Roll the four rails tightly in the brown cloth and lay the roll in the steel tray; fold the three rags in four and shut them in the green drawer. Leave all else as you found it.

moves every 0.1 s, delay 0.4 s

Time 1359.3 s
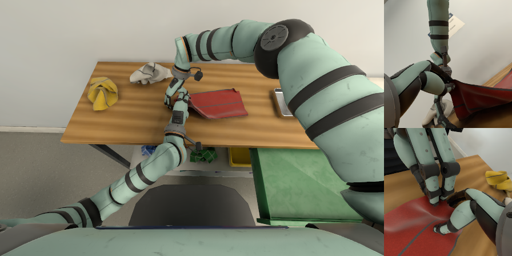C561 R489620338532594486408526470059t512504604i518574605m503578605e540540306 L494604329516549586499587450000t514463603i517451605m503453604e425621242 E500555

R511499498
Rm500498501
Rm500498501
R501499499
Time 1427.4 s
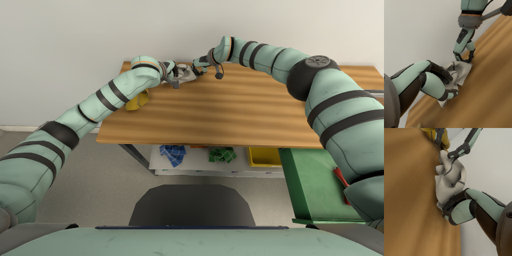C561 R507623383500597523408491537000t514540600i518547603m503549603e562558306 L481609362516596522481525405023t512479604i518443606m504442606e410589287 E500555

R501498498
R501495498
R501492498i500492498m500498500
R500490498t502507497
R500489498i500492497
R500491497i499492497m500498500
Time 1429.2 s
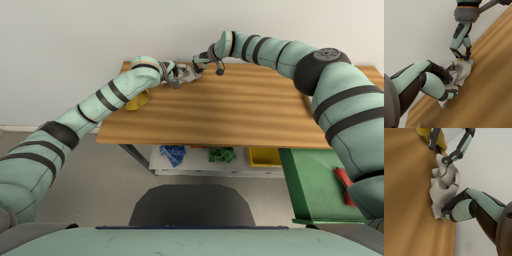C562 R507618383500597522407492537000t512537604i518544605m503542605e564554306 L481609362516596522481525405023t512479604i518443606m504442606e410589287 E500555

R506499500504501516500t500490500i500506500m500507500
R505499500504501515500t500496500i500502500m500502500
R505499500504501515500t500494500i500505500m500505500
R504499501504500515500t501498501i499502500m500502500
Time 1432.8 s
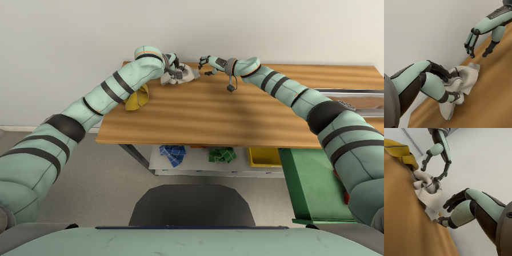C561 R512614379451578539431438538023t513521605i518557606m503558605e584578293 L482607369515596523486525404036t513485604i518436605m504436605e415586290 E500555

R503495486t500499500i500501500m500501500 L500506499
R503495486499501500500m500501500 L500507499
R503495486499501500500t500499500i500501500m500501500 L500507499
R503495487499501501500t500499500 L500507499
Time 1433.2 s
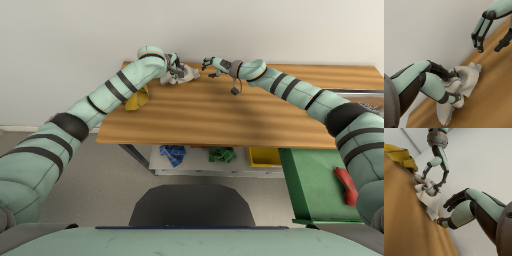C561 R515612373452578540433438541027t513520605i518559606m503559605e593576290 L482609372514596523487525404043t513489604i518433606m504433605e417586291 E500555

R503496487499501501500 L500506500
R502496491 L499503500
L499500499
hold
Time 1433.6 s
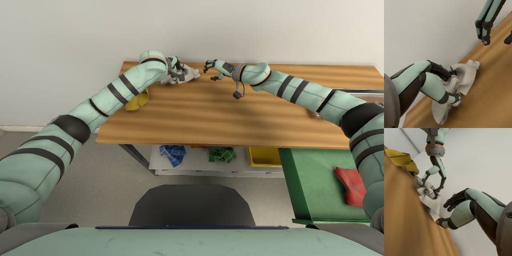C561 R517610368453579540434438543028t513519605i518560606m503560605e599573288 L482613372514596523487525404044t513489604i518433606m504432605e417588291 E500555

hold
hold
hold
L500498499
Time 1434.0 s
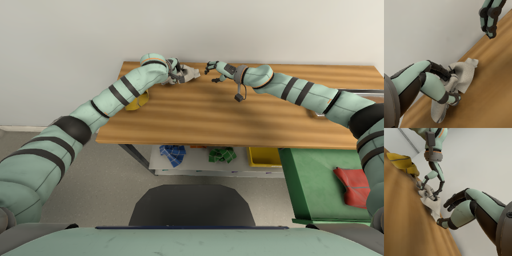C561 R518609365453578540435438544029t513518605i518560606m503560605e602571286 L482615372514596523487525404044t513489604i518433606m504432605e418588290 E500555

hold
L500498499
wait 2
L500499501t500494500i500505500m500505500
L500500503t500491500i500508500m500508500
L500500504t500488500i500512500m500512500
L500500503t500496499i499503499m500501499
L501499501t500501500i500502500m500501500
Lt500497500i500505500m500505500
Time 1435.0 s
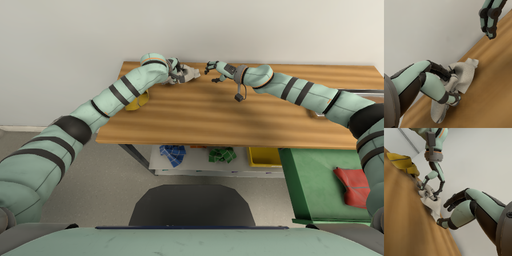C561 R518609365453578540435438544029t513518605i518560606m503560605e602571286 L483615373514596523487525404042t513488604i518434606m504433605e418588290 E500555

Lt500491500i500504500m500509500
Lt500496500i500506500m500505500
Lt500496500i500506500m500505500
Lt500497500m500505500
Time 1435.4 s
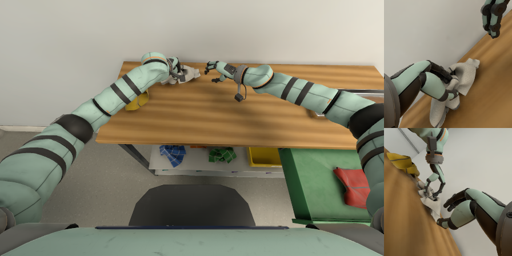C561 R518609365453578540435438544029t513518605i518560606m503560605e602571286 L483615374514596523487525404027t513481604i518442605m504440605e419588291 E500555

Li500506500
Lt500496500i500506500m500505500
Lt500496500i500506500m500505500
Lt500495500i500507499m500505500
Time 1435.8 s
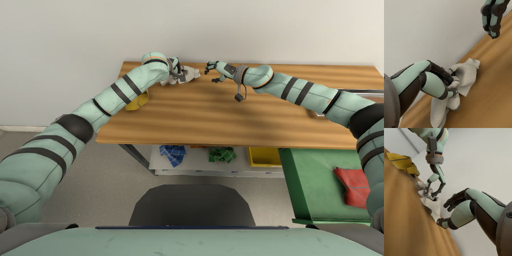C561 R518609365453578540435438544029t513518605i518560606m503560605e602571286 L483615374514596523487525404015t513475604i518448606m504447605e419588291 E500555

Lt500495500i500507498m500506500
Lt500494500i500506498m500506500
Lt500493499m500506499
Li499502499m500503498
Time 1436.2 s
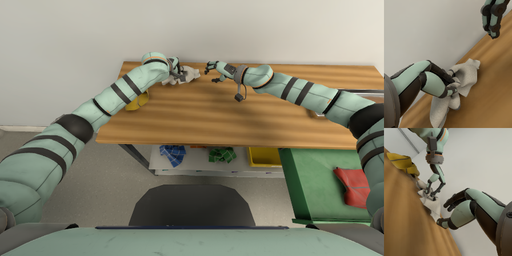C561 R518609365453578540435438544029t513518605i518560606m503560605e602571286 L483615374514596523487525404004t513471605i518455606m504454606e419588291 E500555

Lt501486495i498507497m500505497
Lt502481493i498511495m500507496
Lt502480492i498513495
hold
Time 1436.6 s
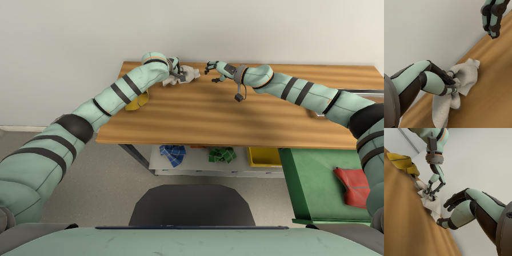C561 R518609365453578540435438544029t513518605i518560606m503560605e602571286 L483615374514596523487525404000t513470606i518458605m503458606e419588291 E500555

hold
Lt501480493m502507497
Lt501480492
hold
Lm500508496
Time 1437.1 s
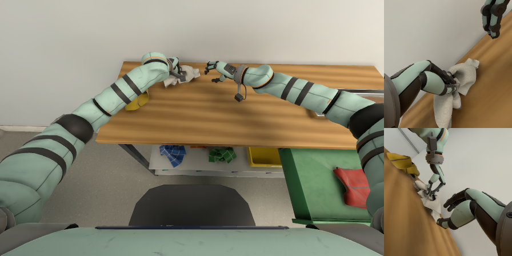C561 R518609365453578540435438544029t513518605i518560606m503560605e602571286 L483615374514596523487525404000t513468605i521459605m502459606e419588291 E500555

hold
R500498498 L499498499
R501498494 L499493498t501479492
R503497491 L499488496
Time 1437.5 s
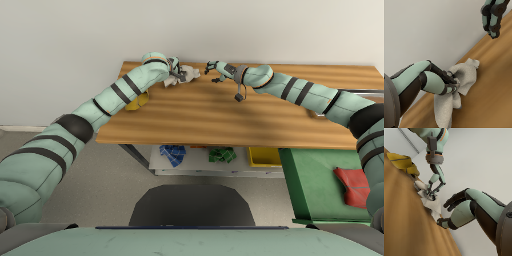C561 R518609365453578540435438544029t513518605i518560606m503560605e602571286 L483615374514596523487525404000t514468605i522460605m504459606e419588291 E500555

R503496489 L499486495
R503497489 L499487495
R503497490 L499487495
R502496490 L499486494
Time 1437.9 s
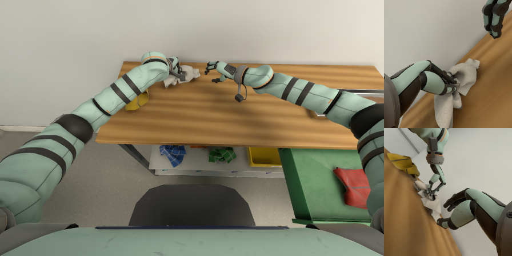C562 R518609364453579540435438544029t513518605i518560606m503560605e603571285 L483614374514596523487525404000t514468605i522459605m502460606e419587291 E500555

R503496488499501499500 L499484491
R502496486 L498483488e493495501
R502494486499501499500 L497482486
R503495485499502499500 L497481485
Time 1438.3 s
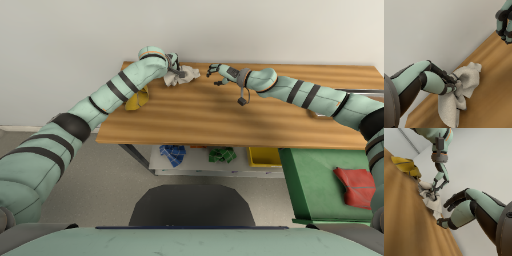C561 R520609360453578540435438544029t513518605i518560606m503560605e606570283 L483609372514596523487525404000t514468605i522459605m502460606e418586291 E500555

R502495485 L497482485
R502495486499501499500 L497483486
R502496488499501498500 L498485487
R501497490 L498487486
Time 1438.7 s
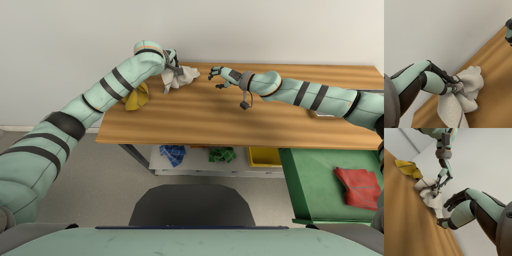C562 R521607355454580540435440546029t513518605i518560606m503560605e609564282 L482602368514596524487525404000t514468605i522459605m502460606e415585291 E500555

R501497491 L498488486
R501497490 L498489486
R501496490499501499500 L498489487
R500496491e501489501 L498489486
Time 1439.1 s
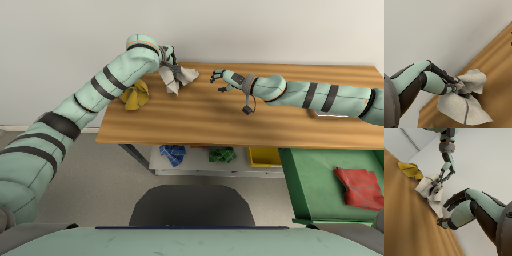C561 R522606349457581540435441548029t513518605i518560606m503560605e613558281 L481595361514596523487525404000t514468605i522459605m502460606e412584291 E500555

R500497491e501492500 L497489486
R500497491 L498490487
R500497494 L499493492
hold
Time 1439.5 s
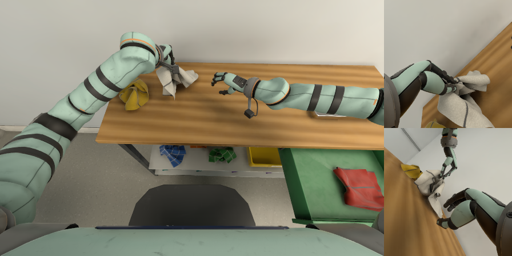C561 R523605345458581540435442549029t513518605i518560606m503560605e614556280 L480591356514596523487525404000t514468605i522459605m502460606e410584290 E500555

hold
hold
hold
hold
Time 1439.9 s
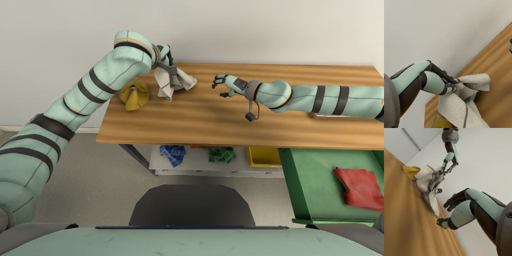C561 R523605342458582540434442549029t513518605i518560606m503560605e615553279 L479587352514596523487525404000t514468605i522459605m502460606e409584290 E500555

hold
R499498499
hold
hold
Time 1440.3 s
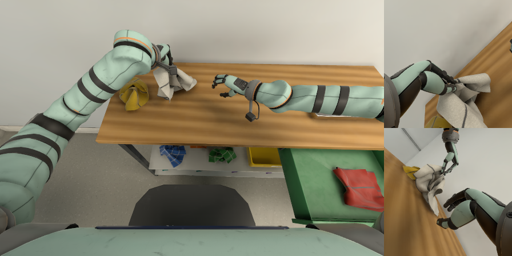C561 R523605342458582540434443549029t513518605i518560606m503560605e615553279 L479587352514596523487525404000t514468605i522459605m502460606e409583290 E500555

hold
R497499499495503505500
R496499500490506510500
R496499501489506511500
R495500501489506511500
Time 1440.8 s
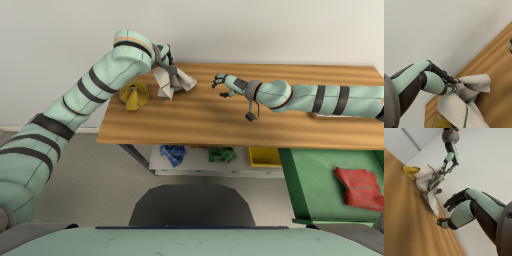C561 R523605343458582540434443549029t513518605i518560606m503560605e615553279 L479587352514596523487525404000t514468605i522459605m502460606e409583290 E500555

R495500501489506512500
R495500501489506512500t500501500i500499500m500499500
R495500501489507511500
R495500501489507511500
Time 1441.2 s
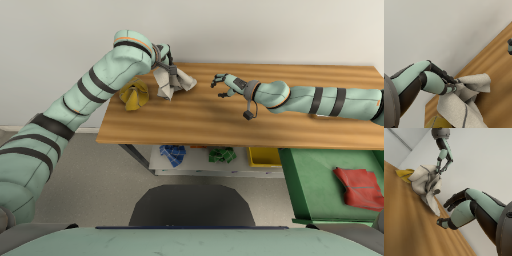C561 R522605343451581533445442560029t513518605i518560606m503560605e614556279 L479587352514596523487525404000t514468605i522459605m502460606e409584290 E500555

R495500501489506511500
R495500500489506512500
R495500501489506512500
R495500501490506511500
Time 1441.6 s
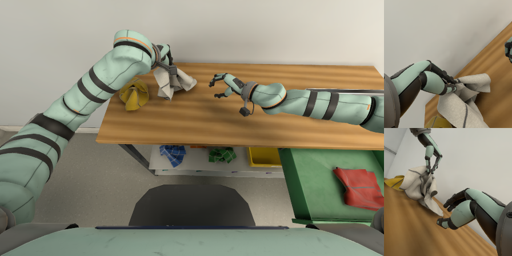C561 R519606343440576525461445574028t513519605i518560606m503560605e613562278 L479587352514596523487525404000t514468605i522459605m502460606e409583290 E500555

R495500500489506511500
R495500500489506512500t500501500i500499500m500499500
R495500501489506512500
R495501500489506511500e495510500
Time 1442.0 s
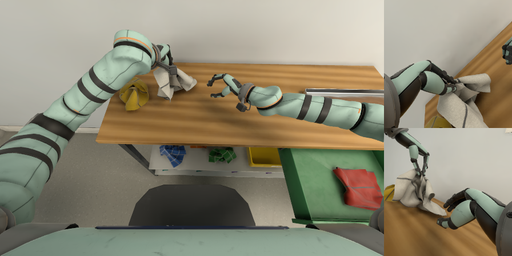C561 R517606344428567518480455587027t513519605i518559606m503559605e612569277 L479587352514596523487525404000t514468605i522459605m502460606e409584290 E500555

R495501500489507511500e495510500
R495501500489507511500
R495500501489506511500
R494500500489506512500t500501500
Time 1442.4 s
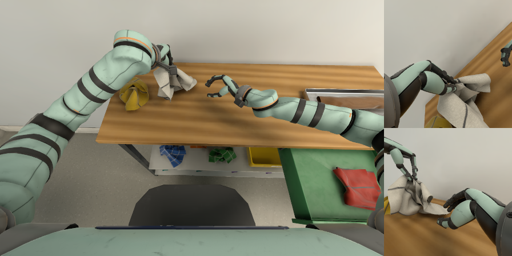C561 R514606345418555514495469595026t513520605i518558606m503559605e610574276 L479587352514596523487525404000t514468605i522459605m502460606e409584290 E500555

R494501500489506512500e493519494
R495500500489506511500i500499500m500499500e492520493
R495500500489506511500e492518494
R494500500490506511500e491517494
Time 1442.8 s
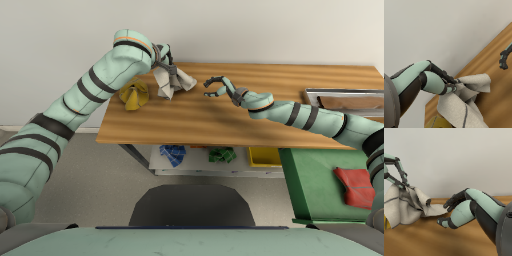C561 R512607345412545514507484598026t513520605i518558606m503558605e609577276 L479587352514596523487525404000t514468605i522459605m502460606e409583290 E500555

R494501500489507511500e490519493
R495501500489507512500e489520492
R495500500489506512500e489518492
R495500500489506511500t500501500e488518492
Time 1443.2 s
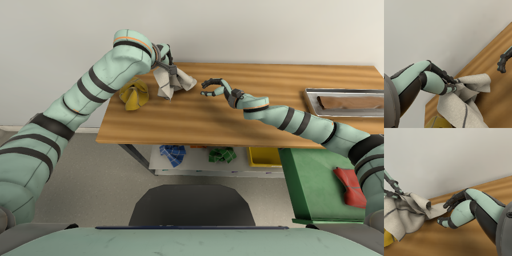C561 R510607346406529516518506598024t513521605i518558606m503558605e605587272 L479587352514596523487525404000t514468605i522459605m502460606e409583290 E500555

R494501499489506511500e486520491
R494501499489506511500i500499500m500499500e484521490
R494500500489507512500e482521489
R494500499490506511500e481519489
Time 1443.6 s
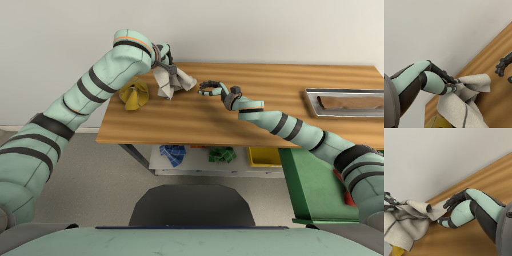C561 R508608347404517520524524594024t513521605i518557606m503557605e602593270 L479587352514596523487525404000t514468605i522459605m502460606e409583290 E500555

R497500499494504506500
R499499499
hold
hold
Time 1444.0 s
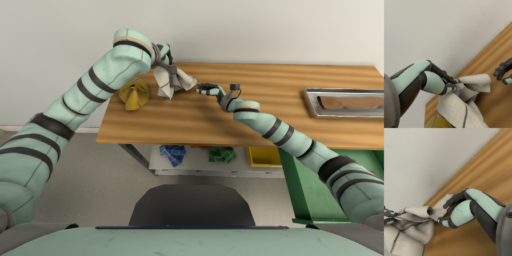C561 R505608347404502529527546585022t513522605i518557606m503557605e593604264 L479587352514596523487525404000t514468605i522459605m502460606e409583290 E500555

R495498501t500501500
R489498502m500499500
R487499502
R488499502500500500500t500501500i500498500
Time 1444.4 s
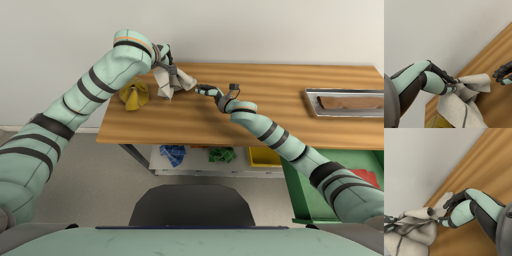C561 R504608347405500531527550582022t513522605i518556606m503557605e592605263 L479587352514596523487525404000t514468605i522459605m502460606e409583290 E500555

R488499503i500499500
R488499503t500501500i500499500
R488498502
R489498502
